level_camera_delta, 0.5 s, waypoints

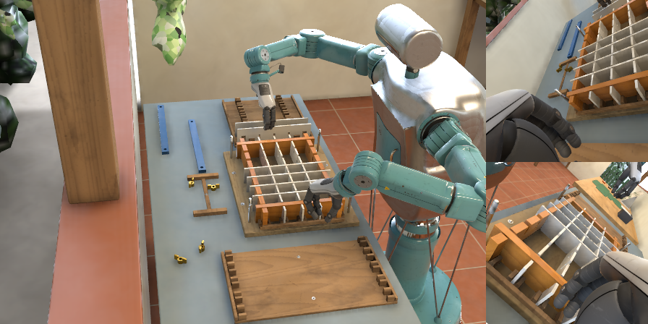R 100 1032 1740, 2 100 0, 18 0 -98, 19, tips 15 30 125, 24 64 125, 6 64 126. L 219 964 1180, 0 100 0, 76 1 -65, 16, tips 15 -31 124, 23 -62 126, 6 -62 126. Base. Camera 1933, 1 56 83, 100 -2 0

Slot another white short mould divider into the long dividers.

R497511580500501502499t500501500i500500500m500500500 L500500500500500500501t500500500i500500500 B500500500
